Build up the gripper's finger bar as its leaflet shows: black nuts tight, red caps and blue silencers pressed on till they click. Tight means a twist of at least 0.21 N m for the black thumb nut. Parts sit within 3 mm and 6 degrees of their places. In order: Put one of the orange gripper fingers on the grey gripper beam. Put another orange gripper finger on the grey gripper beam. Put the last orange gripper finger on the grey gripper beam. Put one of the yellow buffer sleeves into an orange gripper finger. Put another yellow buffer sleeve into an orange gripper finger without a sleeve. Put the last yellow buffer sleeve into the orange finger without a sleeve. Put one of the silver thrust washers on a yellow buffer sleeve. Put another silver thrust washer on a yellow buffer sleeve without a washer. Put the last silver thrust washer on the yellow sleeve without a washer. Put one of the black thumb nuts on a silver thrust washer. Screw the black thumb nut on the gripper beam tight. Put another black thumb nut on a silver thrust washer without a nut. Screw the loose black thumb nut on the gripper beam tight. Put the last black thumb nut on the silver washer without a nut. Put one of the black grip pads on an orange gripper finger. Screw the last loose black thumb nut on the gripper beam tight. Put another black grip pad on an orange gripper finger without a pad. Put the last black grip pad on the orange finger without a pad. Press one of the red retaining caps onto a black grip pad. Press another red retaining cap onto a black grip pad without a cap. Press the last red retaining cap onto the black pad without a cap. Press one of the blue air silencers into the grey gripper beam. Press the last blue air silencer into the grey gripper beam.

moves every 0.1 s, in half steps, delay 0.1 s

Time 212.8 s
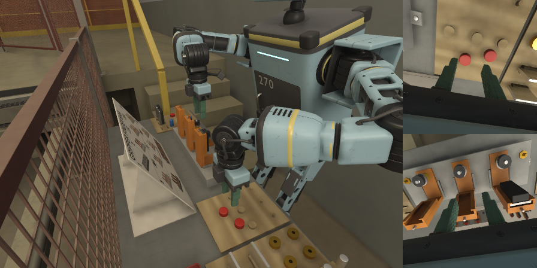C532 R492590438501600500540500408042e478532514 L511619358500600500538500408042e581550327

R465524604e499510608 L483512500
R460524603e506508605 L496504500e493494503
R456522598501500502500
R451522596
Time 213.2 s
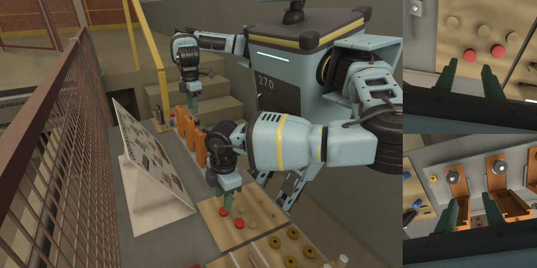C532 R484595461500600500540500408042e479535538 L509620358500600500539500408042e578550327

R443524592
R438524590502502499500
R435522587e529512575
R432522584e528508562
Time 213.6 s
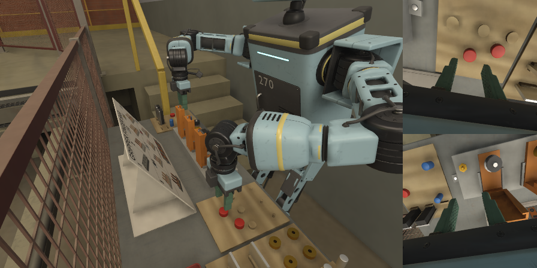C532 R471601481501600500539500408042e485539556 L509621358500600500539500408042e578550327

R426522580e526510552
R423522579e525512544
R426524580e523512536
R430520574
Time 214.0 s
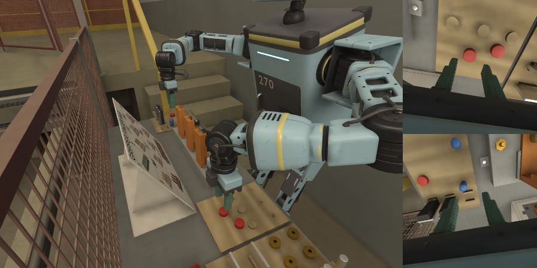C532 R454605498501600500539500408042e490541566 L509620357499600500539500408042e579550327

R444518560
R460510541
R480504521
R493502505 L500500500
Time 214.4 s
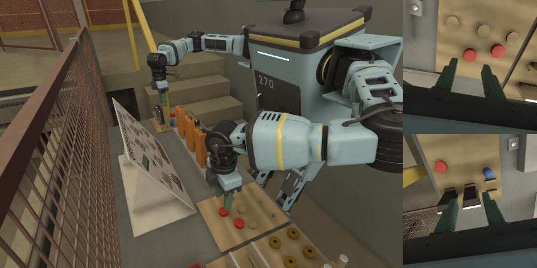C532 R446608508501600501539500408042e492543568 L509620358500600500539500408042e578550327

hold
hold
R494514496498500501500
R489528494
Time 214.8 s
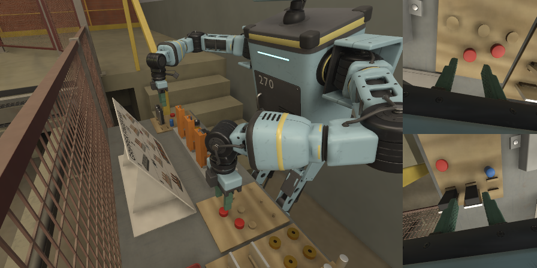C532 R445609508500600500539500408042e492543568 L509620358500600500539500408042e578550327

R490540495
R492544497
R496538500
R499526498499502503500
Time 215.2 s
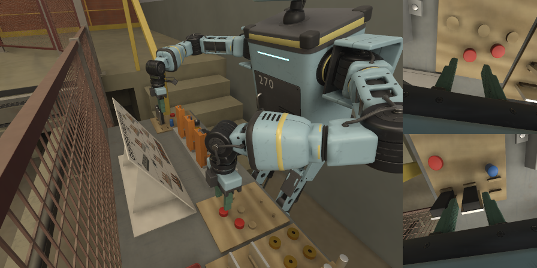C532 R443618507500600500539500408042e490547566 L509621358500600500539500408042e578550327

R500514500
R500506500500500500500
R500500500
R500498500500500500460
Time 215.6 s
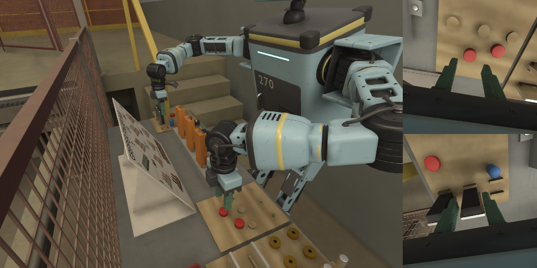C532 R443620507500600500539500408042e490547566 L509620358500600500539500408042e578550327

R500498500500500500460
R500500500500500500466
hold
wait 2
R500486500e501488502
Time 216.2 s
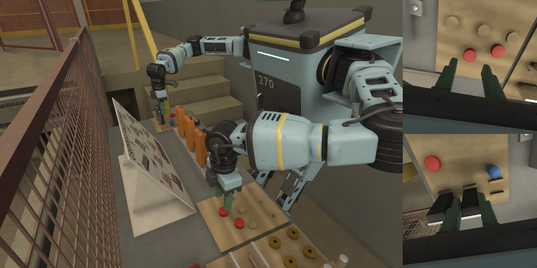C532 R443620507500600500539500408029e490547566 L509620358500600500539500408042e578550327

R502470499
R510450494
R525438488
R547440478
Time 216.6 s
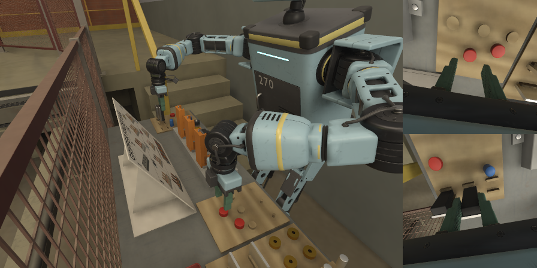C532 R446610506499600500539500408029e491543567 L509620358500600500539500408042e578550327

R569454467
R581464460
R586464456e499482498
R587464454e495478491
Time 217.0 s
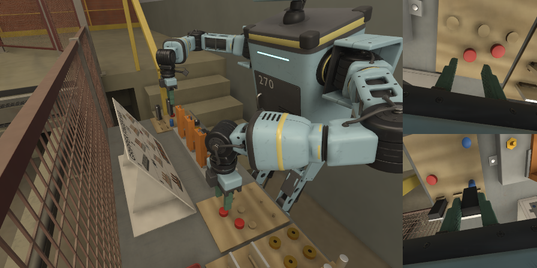C532 R462601498499600500539500408029e492540568 L509621358500600500539500408042e578550327

R585464453
R580462446
R573460438
R563458429
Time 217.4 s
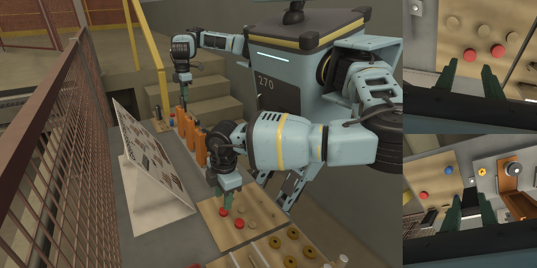C532 R480593486499600500539500408029e488536562 L509620358500600500539500408042e578550327

R553458422e468466422
R541456416e470464415
R528456412e475462407
R516458408
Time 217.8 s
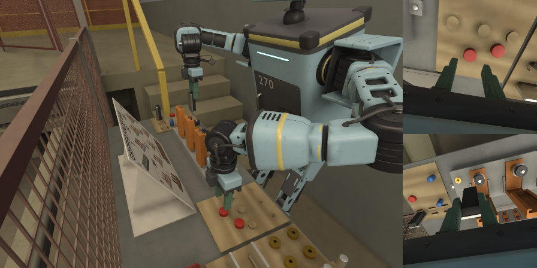C532 R489583468500600500538500408029e482528544 L509621358500600500539500408042e578550327

R506458404500498500500
R498460405
R494460406
R493464415
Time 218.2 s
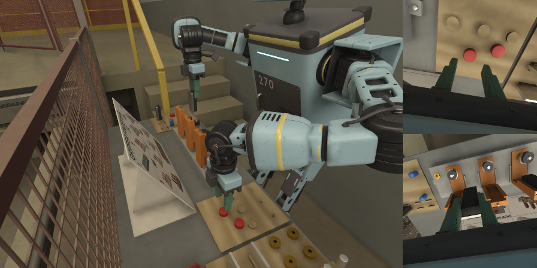C532 R489574447500600500539500408029e480523523 L509621358500600500539500408042e578550327

R494476429
R497496454
R498512477
R499514492
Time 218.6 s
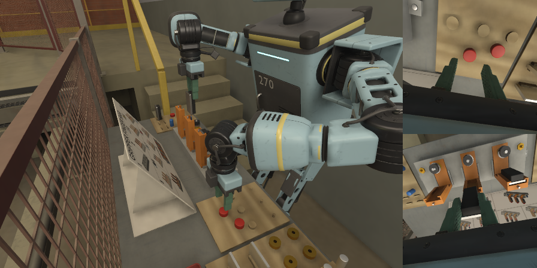C532 R488573436500600500539500408029e480522512 L509621357500600500539500408042e578550327

hold
R500500500
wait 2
R500504500
R503508501500502500500
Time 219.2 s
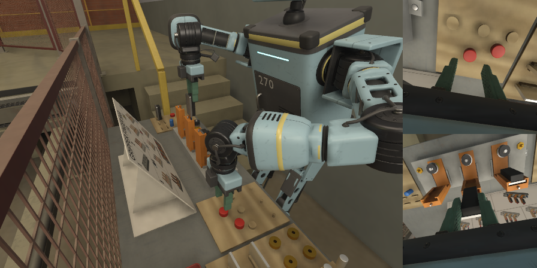C532 R488574436500600500539500408029e480523512 L509620358500600500539500408042e578550327

R503510501e501498502
R500510500
R500510500
R502512499
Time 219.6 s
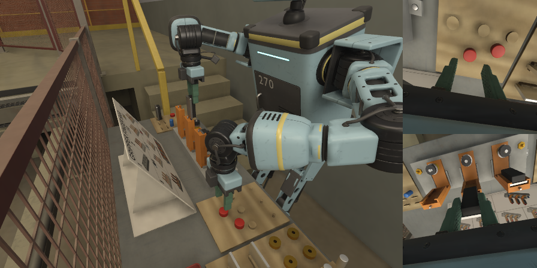C532 R488576436500600500538500408029e480523512 L509620358500600500539500408042e578550327

R500512500
R500508500
hold
R500500500
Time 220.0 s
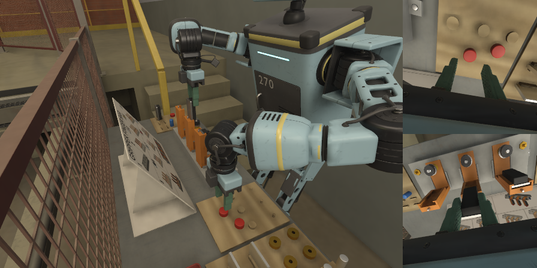C532 R488578436500600500538500408029e480524512 L509620358500600500539500408042e578550327

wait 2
R500518500
R500538500
R500548500
R500548500
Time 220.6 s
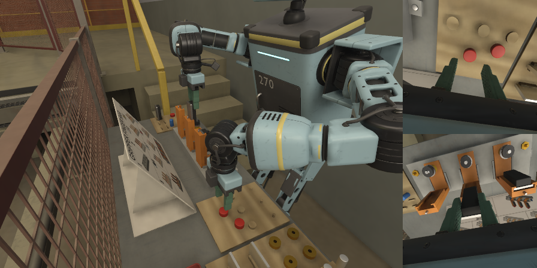C532 R488584436500600500539500408029e479528512 L509621358500600500539500408042e578550327

R500550500
R500550500e496520500
R500542500e497514499
R499530498
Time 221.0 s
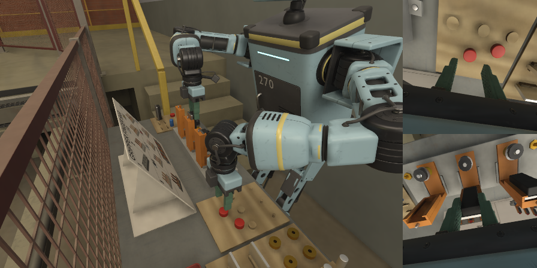C532 R488595436500600500538500408029e478533512 L509621358500600500539500408042e578550327

R500514500
hold
hold
hold
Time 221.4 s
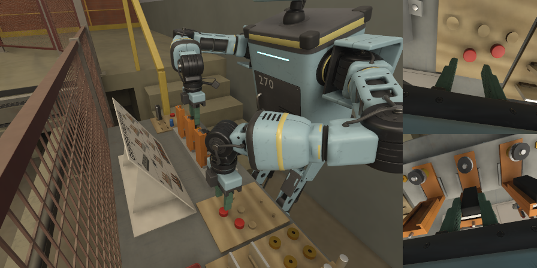C532 R488598436500600500539500408029e478534512 L509620358500600500539500408042e578550327

R499500498500502500514
R499500498500502500513
R500500500
hold
